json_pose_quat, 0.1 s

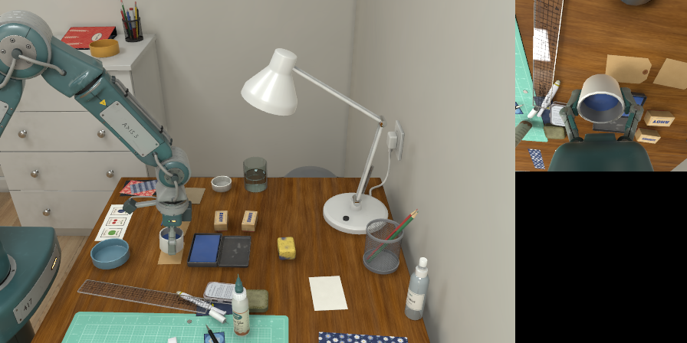R 408 143 72, -12 -2 -99, -20 98 1, 53. Base. Camera 677 -728 790, -7 85 -52, 100 6 -3
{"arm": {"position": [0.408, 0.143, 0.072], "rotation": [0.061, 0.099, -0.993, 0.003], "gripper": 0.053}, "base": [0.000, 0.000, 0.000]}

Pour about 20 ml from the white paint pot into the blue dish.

{"arm": {"position": [0.354, 0.149, 0.072], "rotation": [0.074, 0.099, -0.992, 0.006], "gripper": 0.047}}
